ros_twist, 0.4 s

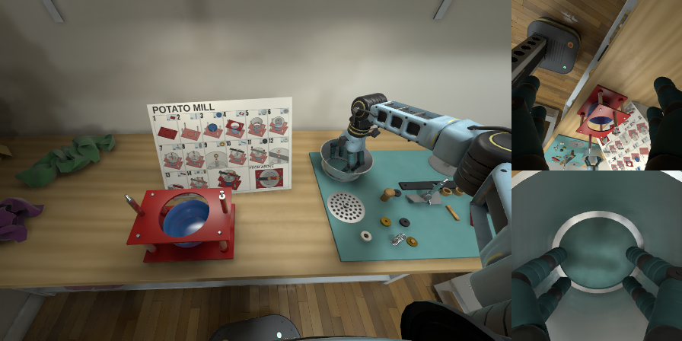R 565 -404 888, 0 0 -100, -99 -13 0, 59, tips 18 -38 131, 19 37 131, -19 37 131, -19 -38 131. L 248 473 1162, 8 -22 -97, 93 36 0, 112, tips 19 66 131, 19 -66 131, -19 -66 131, -19 66 131. Base. Camera 129 -12 1412, 64 -11 -76, -16 -99 0

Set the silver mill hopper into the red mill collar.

right_twist: {linear: {x: 0.000, y: 0.002, z: -0.021}, angular: {x: 0.00, y: 0.00, z: 0.00}}
right_gripper: {position: 0.060}
right_thumb: {thumb_x: 0.000, thumb_y: 0.000, thumb_z: 0.000}
right_index: {index_x: 0.000, index_y: 0.000, index_z: 0.000}
right_middle: {middle_x: 0.000, middle_y: 0.000, middle_z: 0.000}
right_ring: {ring_x: 0.000, ring_y: 0.000, ring_z: 0.000}
left_twist: {linear: {x: 0.000, y: 0.000, z: 0.000}, angular: {x: 0.00, y: 0.00, z: 0.00}}
left_gripper: {position: 0.112}
left_thumb: {thumb_x: 0.000, thumb_y: 0.000, thumb_z: 0.000}
left_index: {index_x: 0.000, index_y: 0.000, index_z: 0.000}
left_middle: {middle_x: 0.000, middle_y: 0.000, middle_z: 0.000}
left_ring: {ring_x: 0.000, ring_y: 0.000, ring_z: 0.000}
cmd_vel: {linear: {x: 0.000, y: 0.000}, angular: {z: 0.000}}
